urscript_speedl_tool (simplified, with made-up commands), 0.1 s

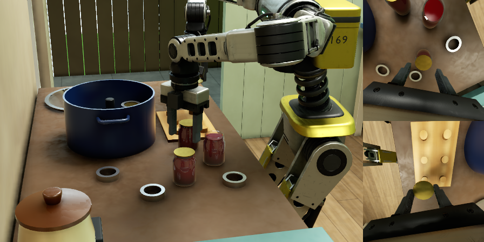R 44 505 1583, 0 100 0, -92 0 -39, 50. L 8 506 1151, 0 100 0, 78 0 -63, 63. Base. Camera 637, 0 38 92, 100 0 0

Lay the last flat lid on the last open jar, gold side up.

right: speedl(in_tool([0.000, 0.000, 0.000, 0.00, 0.00, 0.00]), a=5)
right: rq_move(149)
left: speedl(in_tool([0.000, 0.000, 0.000, 0.00, 0.00, 0.00]), a=5)
left: rq_move(110)
set_base([0.000, 0.000, 0.01])
